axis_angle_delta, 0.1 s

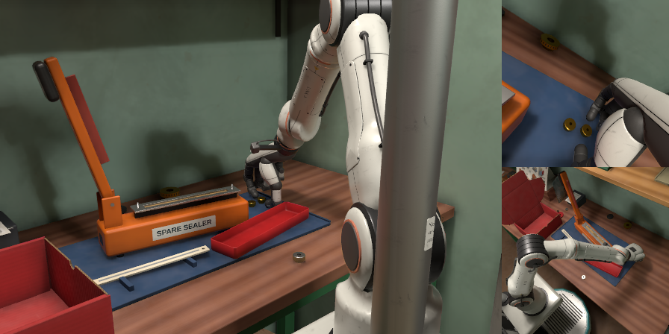R 654 -259 7, 3 -1 -100, 99 -16 3, 31, tips 23 28 154, 24 99 156, 9 63 100, -14 58 87, -31 56 80. Camera -309 541 507, 75 -59 -30, -62 -78 -1

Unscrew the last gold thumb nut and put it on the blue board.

position: 0.0 0.0 0.0; rotation: -0.42 -0.90 -0.12 0.1; gripper: 3.4; thumb: 0.0 -0.2 0.0; index: 0.0 0.0 0.0; middle: 0.0 -0.1 0.5; ring: 0.1 -0.2 0.5; little: 0.1 0.0 0.2
